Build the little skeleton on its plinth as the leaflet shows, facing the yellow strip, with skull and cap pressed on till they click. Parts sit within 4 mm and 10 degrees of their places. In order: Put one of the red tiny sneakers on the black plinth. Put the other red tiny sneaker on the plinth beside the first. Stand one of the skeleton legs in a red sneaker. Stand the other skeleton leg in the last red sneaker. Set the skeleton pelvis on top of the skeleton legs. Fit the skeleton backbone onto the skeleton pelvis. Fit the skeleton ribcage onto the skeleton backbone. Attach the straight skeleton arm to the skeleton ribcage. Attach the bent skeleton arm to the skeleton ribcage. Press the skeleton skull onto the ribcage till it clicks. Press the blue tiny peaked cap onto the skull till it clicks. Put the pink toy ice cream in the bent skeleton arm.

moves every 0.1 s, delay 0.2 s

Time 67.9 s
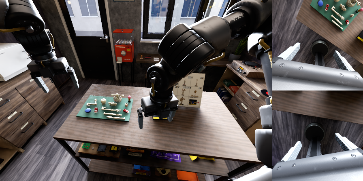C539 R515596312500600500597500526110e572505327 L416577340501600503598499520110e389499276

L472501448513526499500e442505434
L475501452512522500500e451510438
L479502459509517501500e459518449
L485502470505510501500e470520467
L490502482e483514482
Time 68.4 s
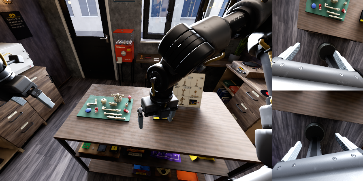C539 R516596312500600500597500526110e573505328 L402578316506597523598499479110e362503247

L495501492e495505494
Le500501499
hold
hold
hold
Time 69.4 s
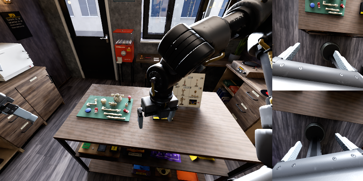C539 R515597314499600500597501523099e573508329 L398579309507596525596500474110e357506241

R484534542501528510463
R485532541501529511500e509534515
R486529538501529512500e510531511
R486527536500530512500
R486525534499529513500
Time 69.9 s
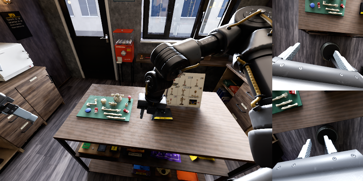C539 R507614334483598506595518475041e576525337 L398579309507596525596500474110e357506241

R486525534498529513500
R487525534496529514500
R487524534495529514500
R487524533495528515500
R487523533494528515500
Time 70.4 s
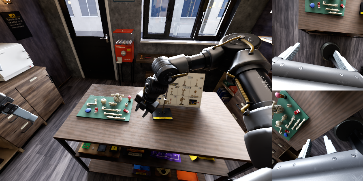C539 R501627352467594514565533431041e581542341 L398579309507596525596500474110e357506241

R487523533493527515500e509532501
R486524533492527516500e505533501
R487525534491526516500
R486526535490525517500
R486528536489525518500
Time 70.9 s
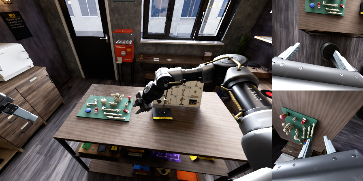C539 R494640369452585521516532407041e584559342 L398579309507596525596500474110e357506241

R485530537488525518500
R483534540487524518500
R482537540487522517500
R484539536491516513500
R486538531495510509500
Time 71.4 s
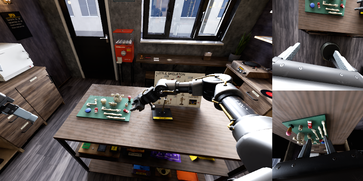C539 R486657388439574526469508405041e579581340 L398579309507596525596500474110e357506241

R490529520498505505500
R493518510
R496508504
hold
hold
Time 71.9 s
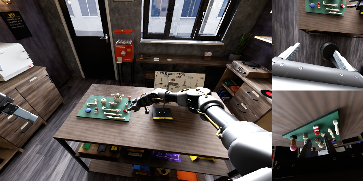C539 R482670398435571528460500408041e568592339 L398579309507596525596500474110e357506241

hold
R499504501
R497510501
R494518501
R492522502
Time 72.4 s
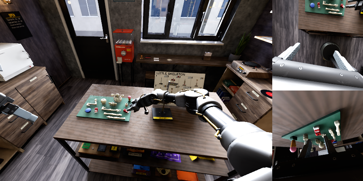C539 R481672398435570528460500408041e566593339 L398579309507596525596500474110e357506241

R492521502
R494516502
R496511501
R499507501
R499503500
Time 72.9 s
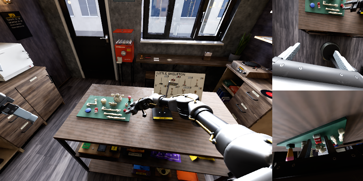C539 R478681399435570528460500408041e558599336 L398579309507596525596500474110e357506241

R500502500
hold
hold
R500499500499501500460
hold
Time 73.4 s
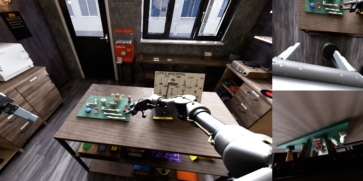C539 R478682399435570528460500408041e556600336 L398579309507596525596500474110e357506241

hold
R501499500500500499500
R501493500
R500484500
R500473500
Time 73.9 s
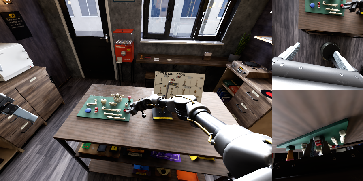C539 R478681399436571528459500409022e557599337 L398579309507596525596500474110e357506241

R500465500
R501459500
R499458500
R499467500
R500478500
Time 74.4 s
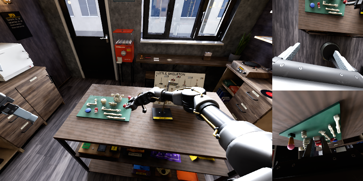C539 R478663399436571529459500409022e565588341 L398579309507596525596500474110e357506241

R500490499
hold
R500500500
hold
hold
B500500505
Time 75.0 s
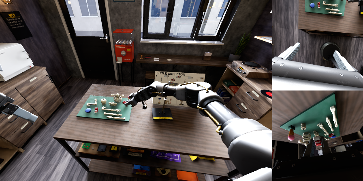C539 R478658399436571528459500409022e567584341 L398579309507596525596500474110e357506241

B500500514
B500500524
R498500499 L498500499 B500500534
B500500544
L498500498 B500500553
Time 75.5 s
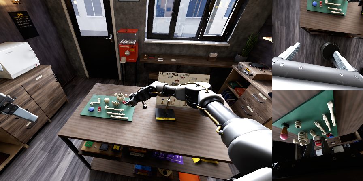C539 R478658399436571528459500409022e567584341 L398579309507596525596500474110e357506241

R499499500 B500500560
R499499500 B500500567
B500500573
R499500499 B500500578
L499500499 B500500581
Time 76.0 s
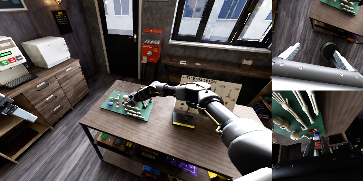C539 R477658399436571528460500409022e566584341 L398579308507596525596500474110e357507241

B500500585
B500500585
R500499499 B500500584
L501499499 B500500584
B500500582
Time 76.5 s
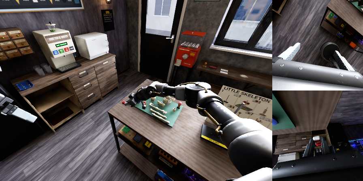C539 R477658399436571528459500409022e567585341 L398579308507596525596500474110e357507241

B500500576
B500500571
B500500566
B500500558
R502500500 B500500551
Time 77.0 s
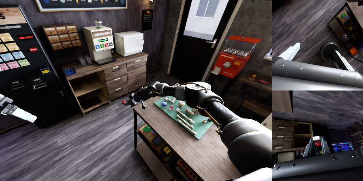C539 R477658399436571528459500409022e569585340 L398579308507596525596500474110e358507244

L502500501 B500500542
R502500500 B500500532
B500500522
R502500501 B500500512
R503500501 L502499501 B502500504
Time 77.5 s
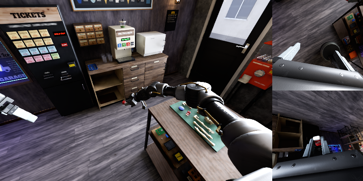C539 R478658399436571528459500409022e567585342 L398579309507596526596500474110e357507241

B507500500
L501500501 B514500500
R499501501 B522500500
B530500500
B537500499
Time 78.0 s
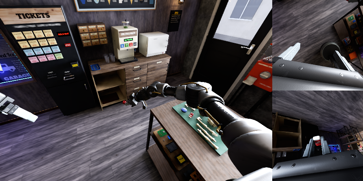C539 R478657400436571529459500409022e566585342 L398578309507596526596500474110e356507242

B544500500
B550500500
B557500500
B561500500
B566500500
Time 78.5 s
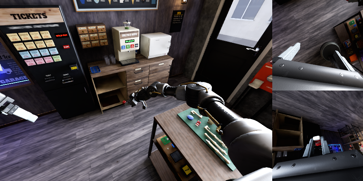C539 R478657400436571529459500409022e567585339 L398579309507596526596500474110e358507238

B568500500
B571500500
B572500501
B575500501
B575500500
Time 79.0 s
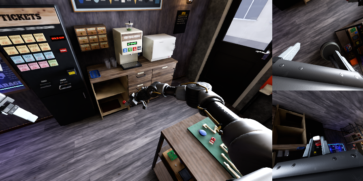C539 R478658399436571528459500409022e568585338 L398579309507596525596500474110e358506238

B574500500
B571500500
B569500501
B565500500
B562500500
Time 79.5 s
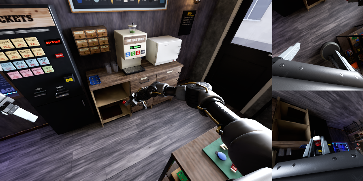C539 R478658399436571528459500409022e568584337 L398579309507596525596500474110e358506237

B556500500
B551500501
B545500500
B539500500
B531500500
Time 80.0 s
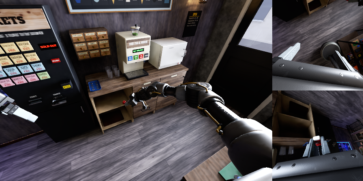C540 R478658399436571528459500409022e567584340 L398579309507597525596500474110e357506240

B523500500
B516500500
B508500500
B502500498
B500500493
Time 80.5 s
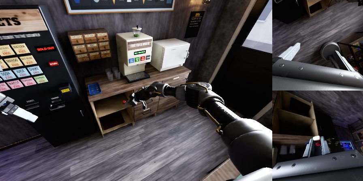C540 R478658399436571528459500409022e567584341 L398579309507597525596500474110e357506240

B500500485
B500500477
R502501502 L501500503 B500500469
B500500463
B499500456
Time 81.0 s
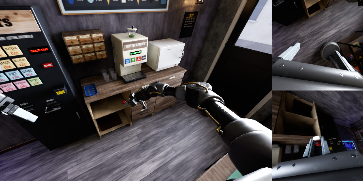C539 R478658399436571528459500409022e567585341 L398579309507596526596500474110e357506241

R501499499 L502500499 B499500450
R501499499 B500500443
B500500438
R501501501 B500500433
B500500428
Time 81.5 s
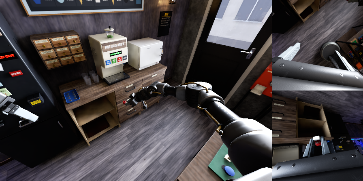C539 R479658400436571528459500409022e567584342 L399579309507596526596500474110e357506242

L501499500 B500500424
R501499499 B500500421
R501499499 B500500417
B500500415
B500500412
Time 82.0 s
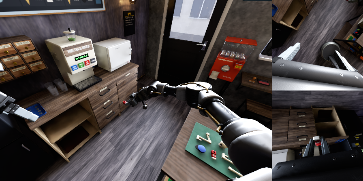C539 R479658399436571528459500409022e568584341 L399579309507596525596500474110e357506242

B500500413
B500500410
B500500412
R501499499 B500500410
B500500412
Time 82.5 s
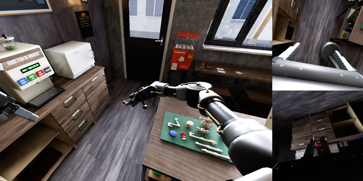C539 R479658399436571528459500409022e568584341 L399579309507596525596500474110e357506241

B500500414
B500500418
B500500420
R499499499 B500500423
B500500428
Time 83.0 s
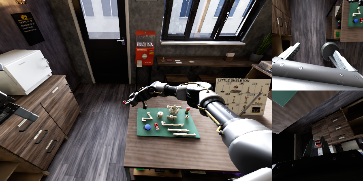C539 R479658399436571528459500409022e564584343 L399579309507596525596500474110e357506237

B500500434
B500500439
B500500444
R499500499 B500500450
B500500456
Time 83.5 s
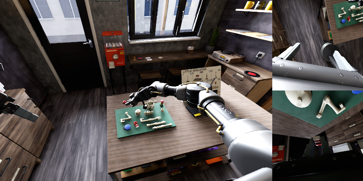C539 R479658399436571528459500409022e568584341 L399579309507596525596500474110e357506241

R499500500 B500500463
R499499500 L499500499 B500500471
B500500477
B500500484
R498500499 L499500498 B500500492
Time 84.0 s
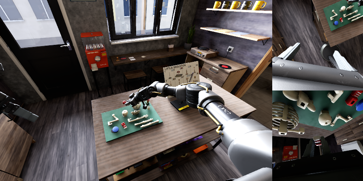C539 R478658399436571528459500409022e566584342 L398579309507596525596500474110e357506240

hold
R499500500
hold
hold
hold
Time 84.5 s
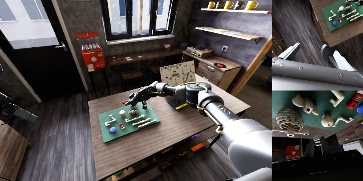C539 R478658399436571528459500409022e567585341 L398579309507596525596500474110e357507241

R509501501500501500500
R520502503499502499500
R539503504499504499500
R555503504499506499500
R566503502499508499500
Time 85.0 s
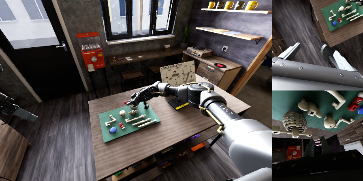C539 R490659401438572531455500410022e573584341 L398579309507596525596500474110e357507241

R569501501499509499500
R570500500499510499500
R569499499499510499500
R568499497499511499500
R568499497500512499500
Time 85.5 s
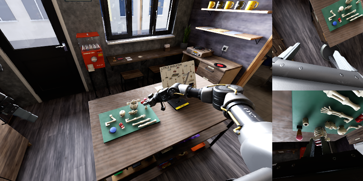C539 R521659401445574538442499418022e599582332 L398579309507596525596500474110e357507241

R569499497500512499500
R570499498500512500500
R569500499500512500500e534491474
R570500500501512500500e531491474
R569500502501511500500e527493475
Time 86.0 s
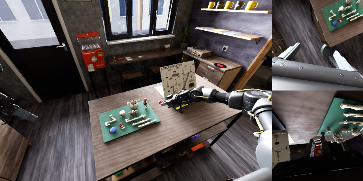C539 R557659399455574549426500433022e620579319 L398579309507596525596500474110e357507241

R569502503501511501500e523496476
R569506508502511501500e516499482
R567509513502510501500
R559516523502509501500
R547521533502508501500
